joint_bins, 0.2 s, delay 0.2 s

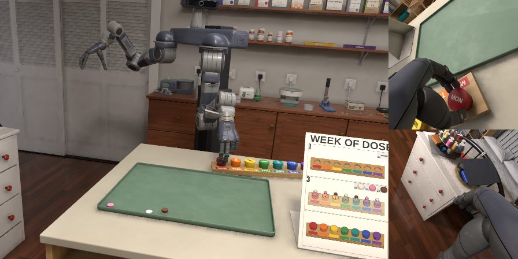R joints 80 78 -53 115 68 -100 36, 420 -370 1100, 0 0 -100, 97 -26 0, 96, tips 15 -12 123, 21 106 124, 4 106 125, -13 107 122, -28 104 102. L joints 50 -9 20 126 9 -80 -8, 213 483 851, 0 1 -100, -51 -86 0, 35, tips 15 -20 124, 24 -69 125, 7 -69 125, -10 -43 56, -22 -42 51. Torso joints 576. Base. Camera 1013 1368 1290, -57 -77 -27, -81 58 7

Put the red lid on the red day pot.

128 128 128 128 128 128 128 255 128 128 128 128 128 128 128 128 128 128 128 128 128 128 128 128 128 128 128 128 128 128 115 128 131 128 128 125 128 128 125 128 128 128 128 128 128 128 128 128 128 128
